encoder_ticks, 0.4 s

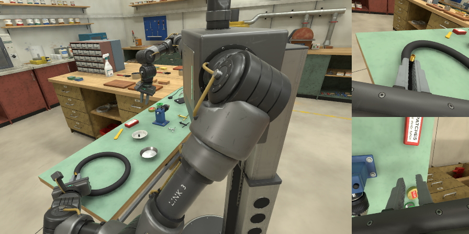R joints 104 88 -118 131 -77 -27 -118, 345 -540 134, 24 -22 -94, 89 -33 31, 22. L joints 31 12 -35 67 -48 5 -163, 587 -25 37, 30 -92 -26, -95 -31 0, 9. Torso joints 823. Base. Camera 207 549 568, -4 -89 -46, -100 8 -5
3235,3049,706,3534,1170,1735,710,22,2405,2185,1653,2809,1505,2110,193,9,823,0,0,2048

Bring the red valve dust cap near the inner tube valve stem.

3152,3209,823,3496,1130,1739,965,22,2405,2185,1652,2804,1507,2113,190,0,825,0,0,2048
